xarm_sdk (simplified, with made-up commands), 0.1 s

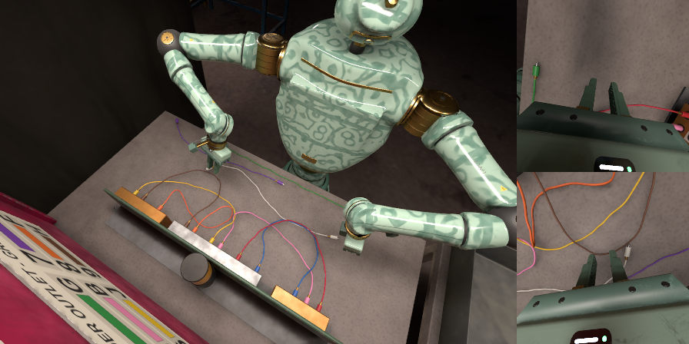R 353 -298 87, 26 -7 -96, -24 -97 0, 24. L 357 254 90, -3 25 -97, 100 8 -1, 24. Base. Camera 690 65 842, -47 -24 -85, -50 86 4
right.set_servo_cartesian([352.6, -298.0, 87.1, 179.8, -15.5, -13.9])
right.set_gripper_position(189)
left.set_servo_cartesian([357.4, 253.9, 90.5, -179.4, -14.7, 94.6])
left.set_gripper_position(182)
base.move(0.0, 0.0, 0.0)

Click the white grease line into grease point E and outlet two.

right.set_servo_cartesian([352.8, -297.9, 87.2, 179.8, -15.5, -13.9])
left.set_servo_cartesian([356.9, 254.2, 89.9, -179.4, -14.7, 94.5])
base.move(-1.5, -3.0, 0.0)
